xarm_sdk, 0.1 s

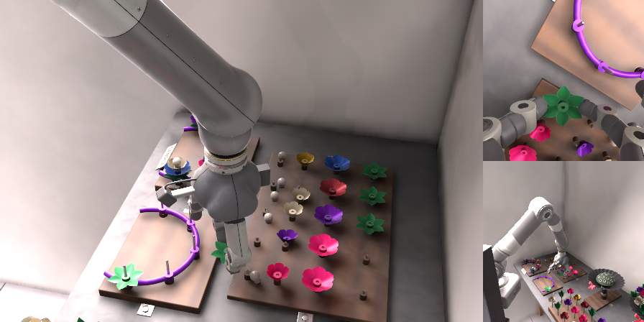R 462 -279 883, 2 3 -100, 27 96 3, 38, tips 0 -32 176, 30 95 176, 0 29 178, -30 95 176. Base. Camera 125 -850 1565, 43 67 -61, 84 -54 0
arm.set_servo_cartesian([461.6, -279.0, 883.4, 178.3, 0.4, 164.5])
arm.set_gripper_position(211)
arm.move_thumb(0.0, -32.5, 175.5)
arm.move_index(30.3, 94.6, 176.1)
arm.move_middle(0.0, 28.7, 177.7)
arm.move_ring(-30.3, 94.9, 175.6)
base.move(0.0, 0.0, 0.0)

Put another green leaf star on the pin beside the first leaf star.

arm.set_servo_cartesian([414.8, -257.5, 888.3, 178.0, -0.1, 164.5])
arm.set_gripper_position(128)
arm.move_thumb(0.0, -27.4, 174.5)
arm.move_index(30.3, 94.0, 176.3)
arm.move_middle(0.0, 20.5, 175.7)
arm.move_ring(-30.3, 94.4, 175.8)
